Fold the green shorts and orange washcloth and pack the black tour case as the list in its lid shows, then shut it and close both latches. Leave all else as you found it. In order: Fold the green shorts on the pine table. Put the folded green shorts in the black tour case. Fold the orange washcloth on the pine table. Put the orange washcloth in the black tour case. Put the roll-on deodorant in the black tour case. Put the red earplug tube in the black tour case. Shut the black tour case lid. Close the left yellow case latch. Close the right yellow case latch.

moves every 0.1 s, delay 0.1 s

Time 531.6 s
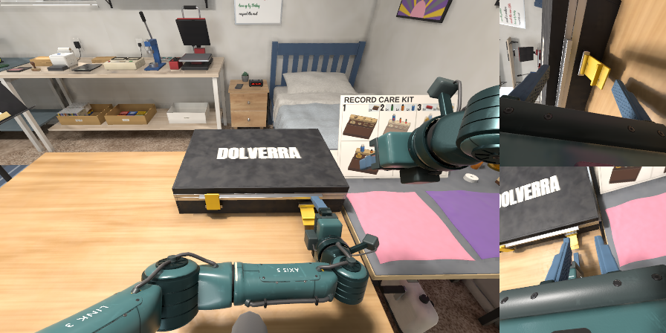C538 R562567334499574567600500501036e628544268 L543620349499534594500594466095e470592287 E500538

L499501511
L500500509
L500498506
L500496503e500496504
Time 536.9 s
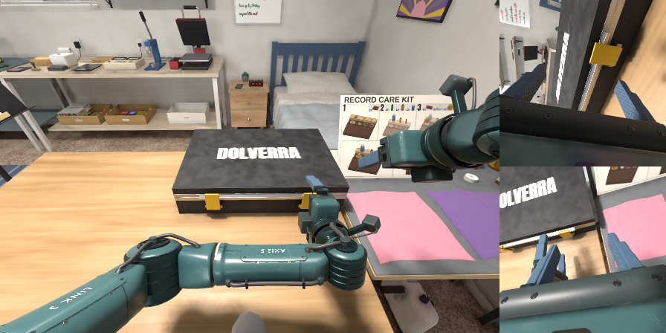C538 R566566334499574567600500501073e630544263 L536602345499534594501594466104e462588293 E500538

R507499499500500500513 L473498480500500501503
R506499499 L470498481
R506498500500500500513 L468498484500499500500
R507498500 L464498486e468502500
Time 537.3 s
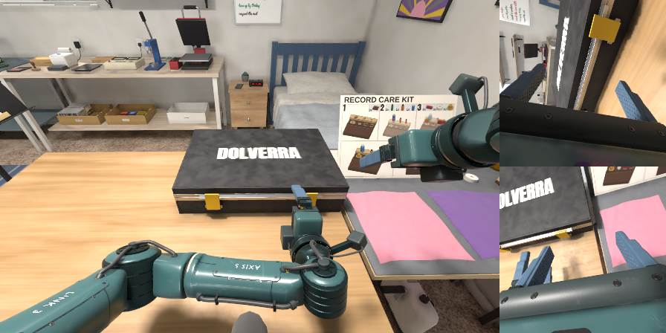C538 R569565334499574567600500501094e631543260 L525602336499534594500594466107e451592293 E500538

R507499499500500500507 L463498488e467500500
R505499499 L469498492
R503499500 L478499496
L488499498
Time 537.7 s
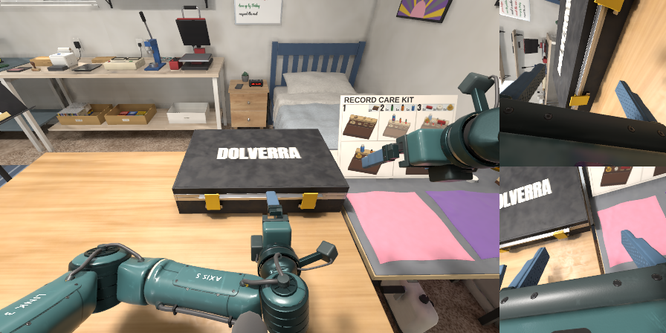C538 R571565333499574567600500501110e632543257 L510601331499534594501594466107e438593293 E500538

R501500500
L500500500
hold
hold
